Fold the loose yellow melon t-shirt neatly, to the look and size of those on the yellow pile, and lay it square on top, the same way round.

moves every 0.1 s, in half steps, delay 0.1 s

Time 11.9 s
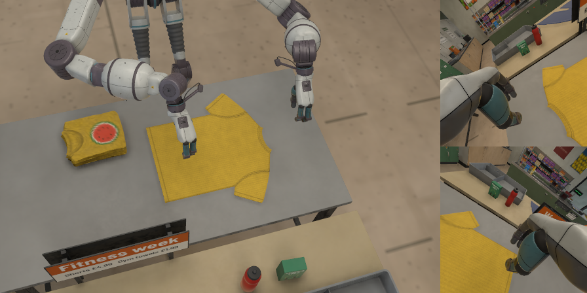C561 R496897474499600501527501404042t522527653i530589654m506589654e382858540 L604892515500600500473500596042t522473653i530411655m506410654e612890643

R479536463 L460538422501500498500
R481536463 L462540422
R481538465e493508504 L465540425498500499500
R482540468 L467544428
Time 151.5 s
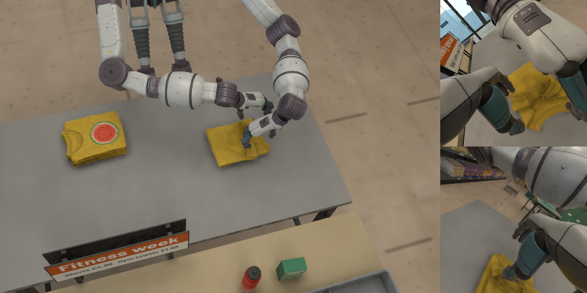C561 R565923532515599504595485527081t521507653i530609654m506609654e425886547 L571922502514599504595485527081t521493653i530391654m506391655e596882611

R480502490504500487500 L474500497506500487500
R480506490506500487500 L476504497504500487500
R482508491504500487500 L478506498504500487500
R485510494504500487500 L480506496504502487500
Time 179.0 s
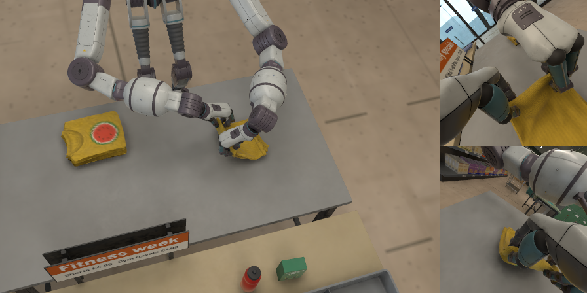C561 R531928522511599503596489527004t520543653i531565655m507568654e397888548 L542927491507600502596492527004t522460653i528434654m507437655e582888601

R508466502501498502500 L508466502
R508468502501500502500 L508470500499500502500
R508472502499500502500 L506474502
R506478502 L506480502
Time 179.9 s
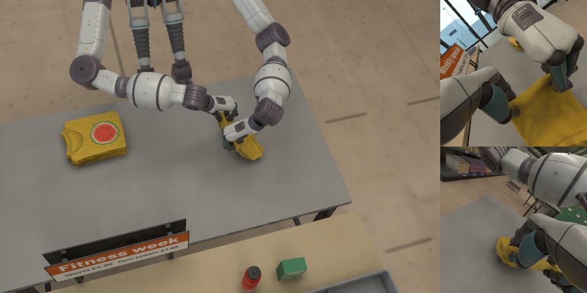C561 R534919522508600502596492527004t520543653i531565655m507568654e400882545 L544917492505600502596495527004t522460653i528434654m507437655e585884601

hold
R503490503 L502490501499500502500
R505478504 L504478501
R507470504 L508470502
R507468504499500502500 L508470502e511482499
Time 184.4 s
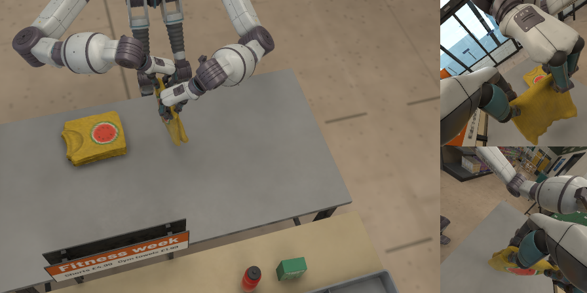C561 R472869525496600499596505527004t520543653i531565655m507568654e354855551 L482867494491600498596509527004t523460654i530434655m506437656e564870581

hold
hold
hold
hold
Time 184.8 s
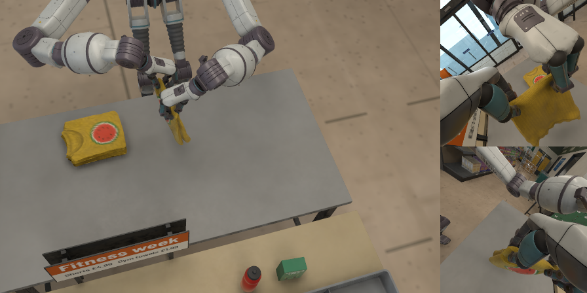C561 R472869525495600499596505527004t520543653i531565655m507568654e354855551 L483867494491600498596509527004t523460654i530434655m506437656e564870581

hold
hold
hold
hold
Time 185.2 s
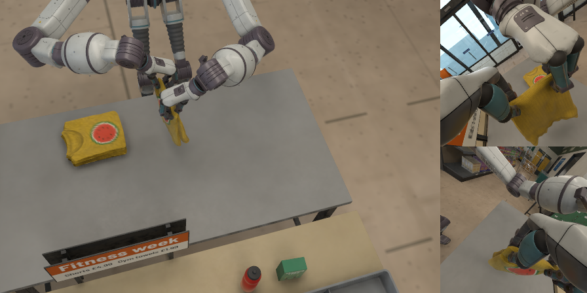C561 R472869525495600499596505527004t520543653i531565655m507568654e354855551 L483867494491600498596509527004t523460654i530434655m506437656e564870581

hold
hold
hold
hold
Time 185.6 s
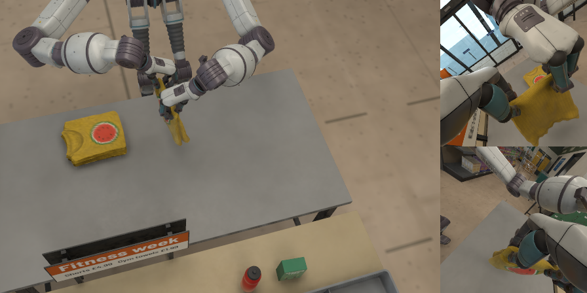C561 R472869525495600499596505527004t520543653i531565655m507568654e354855551 L483867494491600498596509527004t523460654i530434655m506437656e564870581

hold
hold
hold
hold
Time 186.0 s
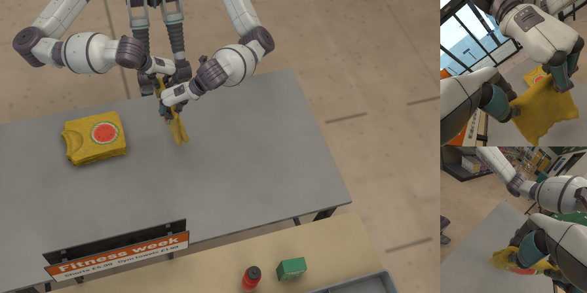C561 R472869525495600499596505527004t520543653i531565655m507568654e354855551 L483867494491600498596509527004t523460654i530434655m506437656e564870581

hold
hold
hold
hold
hold
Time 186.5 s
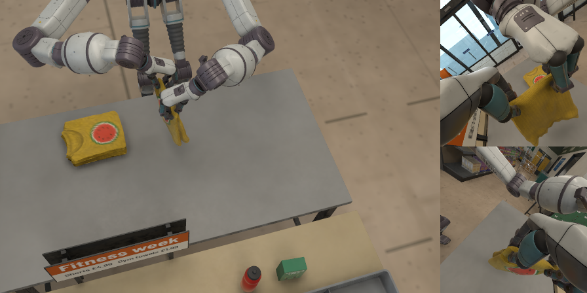C561 R472869525495600499596505527004t520543653i531565655m507568654e354855551 L483867494491600498596509527004t523460654i530434655m506437656e564870581

hold
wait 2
B500498500
B499496500
B499492500
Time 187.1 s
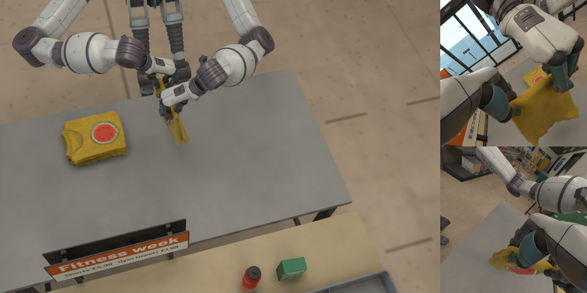C561 R472869525495600499596505527004t520543653i531565655m507568654e354855551 L482867494491600498596509527004t523460654i530434655m506437656e564870581

B498489500
B498486500
B497483500
B496479500
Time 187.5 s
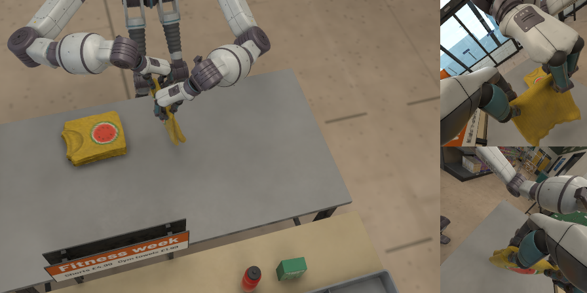C561 R467869524495600499596505527004t520543653i531565655m507568654e349855551 L477867493491600498596509527004t523460654i530434655m506437656e560870581

B496477500
B496474500
B496472500
B495470500
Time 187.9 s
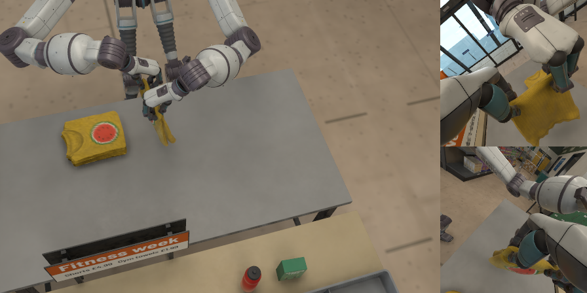C561 R456869523495600499596505527004t520543653i531565655m507568654e339855549 L467867492491600498596509527004t523460654i530434655m506437656e550870580

B494468500
B494466500
B494464500
B494463500
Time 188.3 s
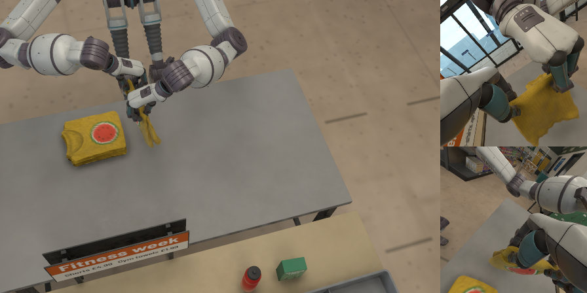C561 R442869521495600499596505527004t520543653i531565655m507568654e326855548 L453867491491600498596509527004t523460654i530434655m506437656e536870578

B494462500
R500500500 B494461500
B493460500
B493460500
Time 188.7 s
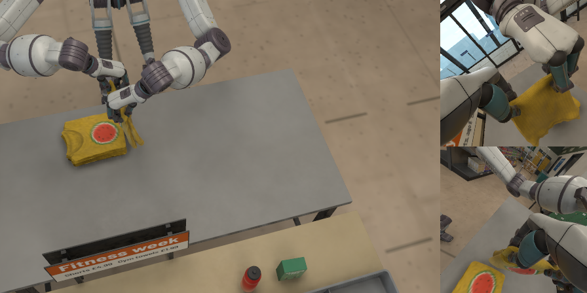C561 R425869519495600499596505527004t520543653i531565655m507568654e309855546 L436867489491600498596509527004t523460654i530434655m506437656e520870576

B493460500
B494460500
B494461500
B494462500
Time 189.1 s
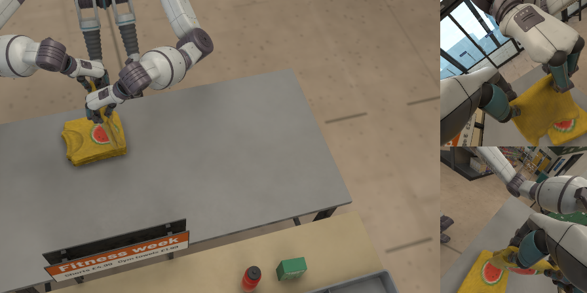C561 R408869518495600499596505527004t520543653i531565655m507568654e292855544 L418867487491600498596509527004t523460654i530434655m506437656e502870574

B494463500
B494464500
B494465500
B494467500
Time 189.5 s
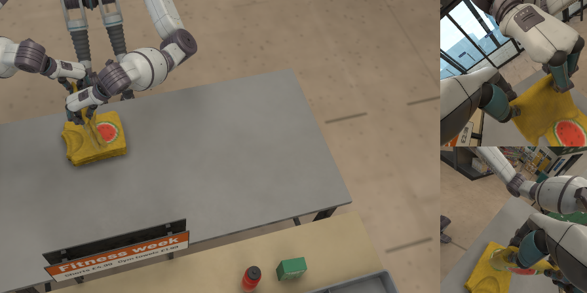C561 R392869516495600499596505527004t520543653i531565655m507568654e276855542 L402867485491600498596509527004t523460654i530434655m506437656e486870572

B495470500
B495472500
B496474500
B496476501
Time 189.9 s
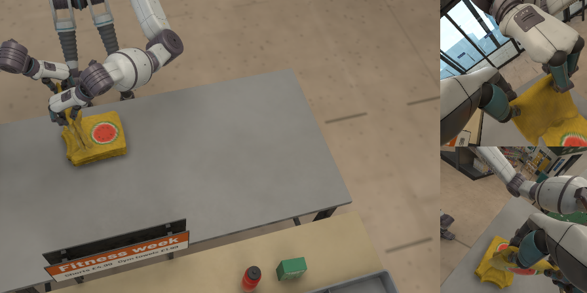C561 R379869514495600499596505527004t520543653i531565655m507568654e262855541 L389867483491600498596509527004t523460654i530434655m506437656e473870571

B497479500
B497482500
L502500501 B497485500
B498488500
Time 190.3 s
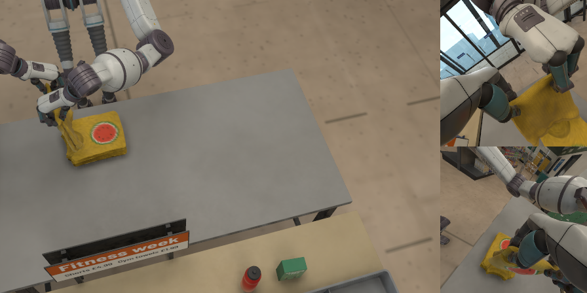C561 R370869513496600499596505527004t520543653i531565655m507568654e253855540 L381867482491600498596509527004t523460654i530434655m506437656e463870570

B499492500
B499495500
hold
hold
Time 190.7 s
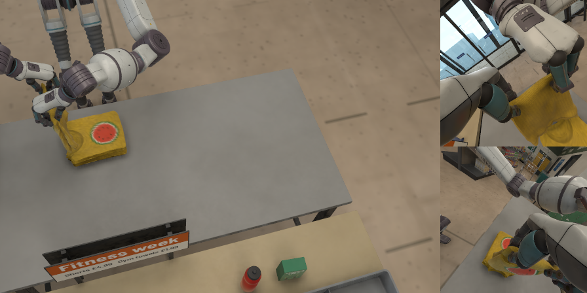C561 R367869513495600499596505527004t520543653i531565655m507568654e249855539 L377867482491600498596509527004t523460654i530434655m506437656e460870570

hold
hold
hold
R492502498 L492504498
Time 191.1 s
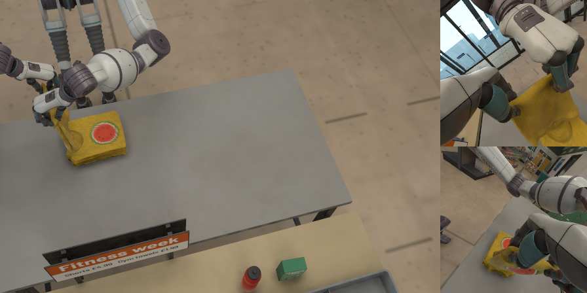C561 R367869513495600499596505527004t520543653i531565655m507568654e249855539 L378867482491600498596509527004t523460654i530434655m506437656e460870570

R487506496499500502500 L487506496
R484508497 L482506497499500502500
R484506497499500502500 L482506497
R482506497 L482508497499500502500
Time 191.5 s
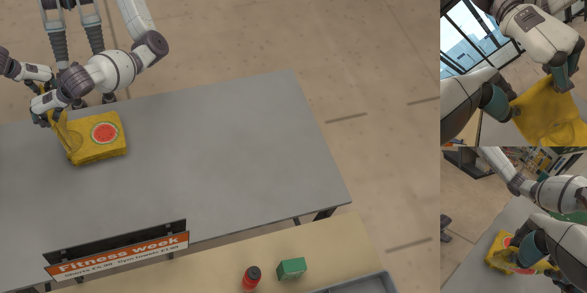C561 R364870512495600499596506527004t520543653i531565655m507568654e247855540 L375868482490600498596510527004t523460654i530434655m506437656e458871569

R480508496499500502500 L480510496
R478510496499500504500 L478512496499500502500
R479510494 L479512494
R479512494499500502500 L479512494498500501500
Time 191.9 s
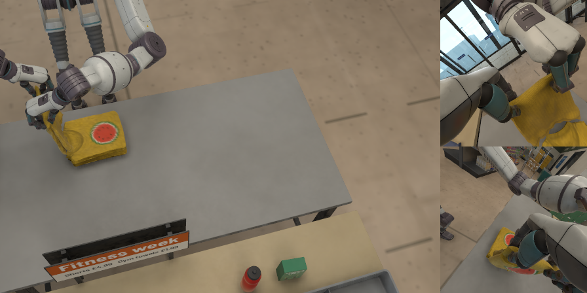C561 R360872512493600498596507527004t520543653i531565655m507568654e245855542 L371871481489599498596511527004t523460654i530434655m506437656e456872568

R479514494499500502500 L477512493497500503500
R476516495499500504500 L476514495
R476516495499500504500 L476516495499500502500
R476518495499500504500 L476520495499500502500i498526488
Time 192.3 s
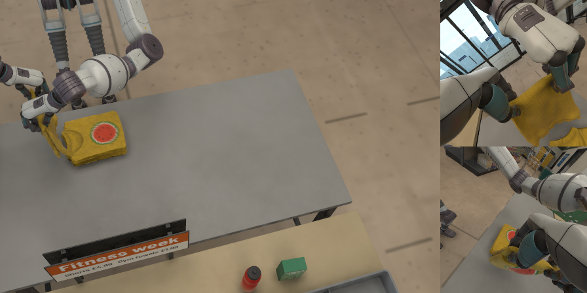C561 R355875510491600498596509527004t520543653i531565655m507568654e241856544 L366874479488599496595513527004t523460654i530434655m506437656e453874568

R477520493499500504500 L477524493499500504500
R479524494499500504500 L479526494499500504500
R481526494499500504500 L479526494499500504500
R482528497499500504500 L482528497499500504500
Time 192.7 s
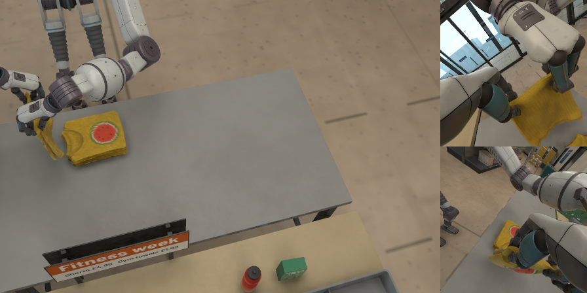C561 R350880509489599497596512527004t520543653i531565655m507568654e238857546 L361879478485599496595515527004t524460654i531435655m506437656e450877568

R484530497499500504500e487500509 L484530497497500503500
R488532497498500506500 L490532497496500505500
R494532498 L494534498498500506500
R502534501499500504500 L502534501498500506500
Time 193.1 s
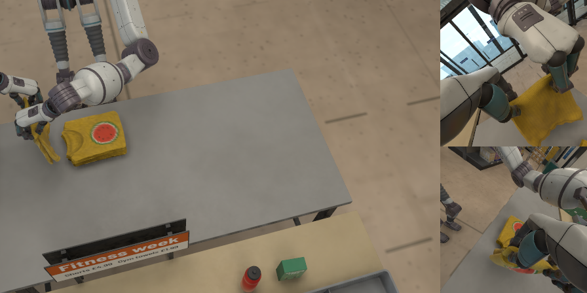C561 R347887508485599496595515527004t520543653i531565655m507568654e236858548 L357885477482598495595518527004t524460654i531435655m506437656e448882569

R507534504498500506500 L507536504498500506500
R513532506498500508500 L513532504498500506500
R519528507498498506500 L517530507498500506500
R524524509498498506500 L522524509498500506500
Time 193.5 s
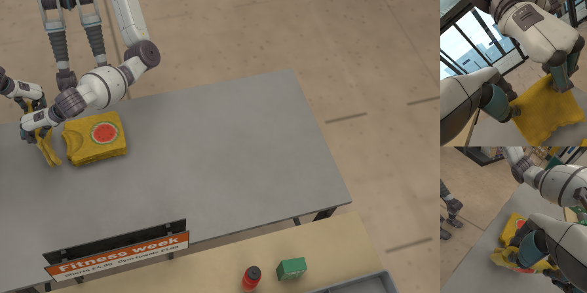C561 R349894509481598495594519527004t520543653i531565655m507568654e237860548 L359892478478597494594522527004t524460654i531434655m506437656e449888573

R526520510496500505500 L526522510498500506500
R529514508496500505500 L531514509498500506500e525512520
R533510509498500506500 L533510509
R535506510 L535506510499500504500
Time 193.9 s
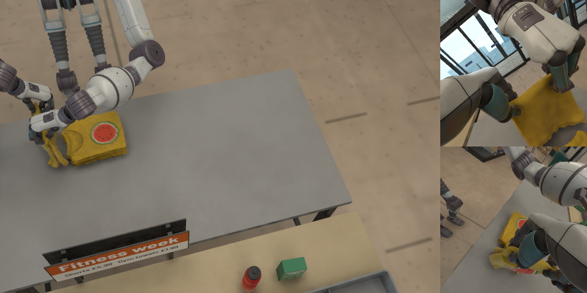C561 R354898511478597493593523527004t520543653i531565654m507568654e242862545 L365896480475596492593526526004t523460654i531434655m506437656e453893577

R534504512499500504500 L535504510500500506500
R535500510498500506500 L535500510500500506500
R537498511498500506500 L537500511498500506500
R534500512499500504500e528494483 L534502512
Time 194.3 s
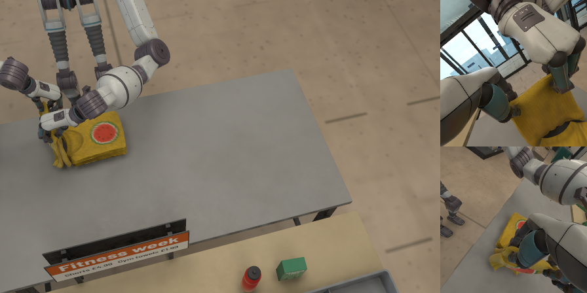C561 R362898513474596493593527526004t520543653i531565654m507568654e249863541 L372897482471595492592530526004t523460654i531434655m506437656e458895581

R530500511497500503500 L530502511499502504500
R517500505 L517500505
L506500502
R500500500
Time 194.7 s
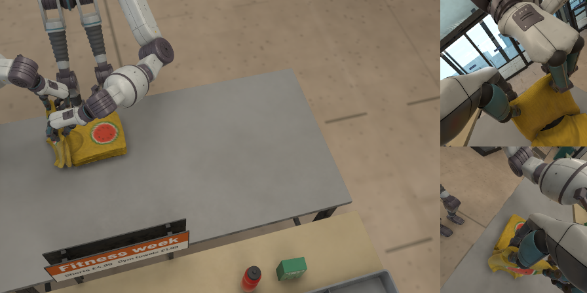C561 R367898515472596492592529526004t520543653i531565654m507568654e254862538 L377897484469595491591532525004t524460654i531434656m506437656e462897585

hold
hold
hold
R506500502 L506500502499500502500
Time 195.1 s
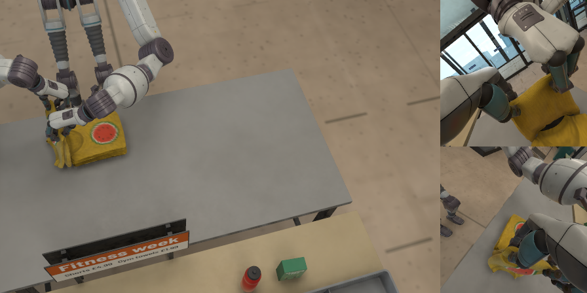C561 R367898515472596492592529526004t520543653i531565654m507568654e254862538 L377897484469595491591532525004t523460654i531434656m506437656e462897585

R512500503501500502500 L513500504
R517500505501500504500 L520500504499498504500
R521500506499500504500 L522500504
R524500509497500503500 L523500507499500504500
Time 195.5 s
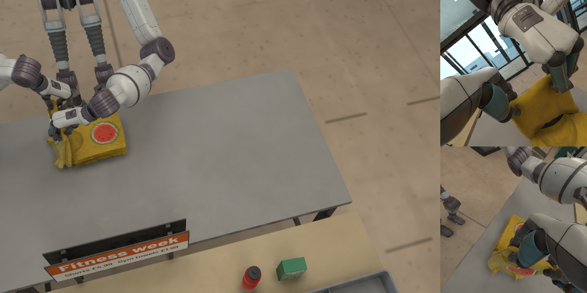C561 R369899515471595492592530526004t520543653i531565654m507568654e257862537 L380897484467594490590534526004t523460654i531434656m506437656e463898586

R524500509498500506500 L522498509498502506500
R526500510498500506500 L525500507498500506500
R529502508498500506500 L529504508501500504500
R529502508498500506500 L531502509500500506500
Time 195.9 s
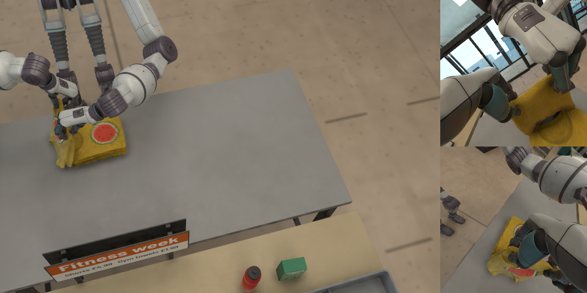C561 R375899517467594491591534526004t520543653i531565654m507568654e263862534 L385897486464593490589537526004t523460654i531434656m506437656e466900590

R531502509498498506500 L531502509498500506500
R530504511498500506500 L531504509498500506500
R532506511498500506500 L531506509498500506500
R530508511498500506500 L533508509498500506500
